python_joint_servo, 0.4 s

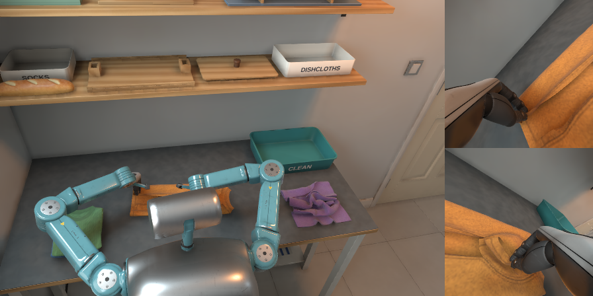R joints 136 27 -104 119 78 -101 129, 544 -139 832, 0 0 -100, 75 -66 0, 0, tips 14 43 124, 21 49 125, 3 48 126. L joints 131 41 -105 105 71 -62 61, 646 155 825, 0 0 -100, -98 18 0, 0, tips 14 -41 124, 22 -50 125, 7 -50 125. Torso joints 78. Base. Camera -403 88 1950, 74 -22 -64, -23 -97 7
right.servo_j([2.367, 0.473, -1.821, 2.072, 1.369, -1.767, 2.245])
right.gripper.move(0.000)
right.move_thumb(0.014, 0.043, 0.124)
right.move_index(0.021, 0.049, 0.125)
right.move_middle(0.003, 0.048, 0.126)
left.servo_j([2.282, 0.720, -1.841, 1.833, 1.241, -1.085, 1.060])
left.gripper.move(0.000)
left.move_thumb(0.014, -0.041, 0.124)
left.move_index(0.022, -0.050, 0.125)
left.move_middle(0.007, -0.050, 0.125)
torso.move(0.078)
base.move(0.000, 0.000, 0.000)

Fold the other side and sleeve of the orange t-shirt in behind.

right.servo_j([2.367, 0.472, -1.821, 2.071, 1.370, -1.768, 2.246])
right.gripper.move(0.029)
right.move_thumb(0.015, 0.022, 0.124)
right.move_index(0.021, 0.069, 0.126)
right.move_middle(0.004, 0.068, 0.126)
left.gripper.move(0.029)
left.move_thumb(0.016, -0.023, 0.124)
left.move_index(0.021, -0.070, 0.126)
left.move_middle(0.004, -0.069, 0.125)
